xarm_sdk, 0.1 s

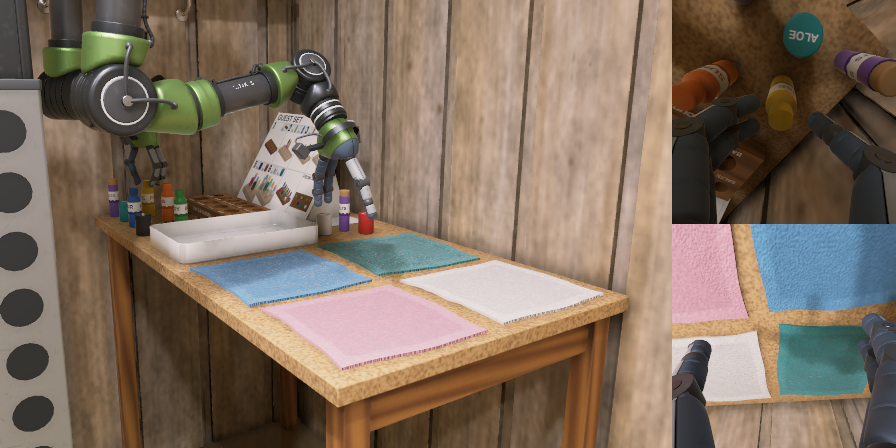R 399 -280 948, 17 0 -98, 0 100 0, 126, tips 0 -75 146, 12 74 147, -12 74 147. L 289 473 900, 0 0 -100, -49 87 0, 40, tips 0 29 145, 12 -28 147, -12 -28 147. Base. Camera -261 -1185 1167, 56 80 -22, 82 -58 1
right.set_servo_cartesian([399.0, -280.2, 948.1, -180.0, 10.0, -179.9])
right.set_gripper_position(850)
right.move_thumb(0.0, -74.9, 145.6)
right.move_index(11.5, 73.6, 146.7)
right.move_middle(-11.5, 73.7, 146.7)
left.set_servo_cartesian([288.6, 473.2, 900.3, -179.9, 0.0, -150.7])
left.set_gripper_position(272)
left.move_thumb(0.0, 29.1, 145.3)
left.move_index(11.5, -28.4, 146.8)
left.move_middle(-11.5, -28.4, 146.8)
base.move(0.0, 0.0, 0.0)

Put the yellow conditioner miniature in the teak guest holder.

right.set_servo_cartesian([399.1, -280.4, 948.0, -180.0, 10.1, -179.9])
left.set_servo_cartesian([288.1, 473.2, 896.8, -179.8, 0.0, -150.8])
left.set_gripper_position(270)
left.move_thumb(0.0, 29.0, 145.3)
left.move_index(11.5, -27.9, 146.8)
left.move_middle(-11.5, -27.9, 146.8)
base.move(0.1, 0.0, 0.0)
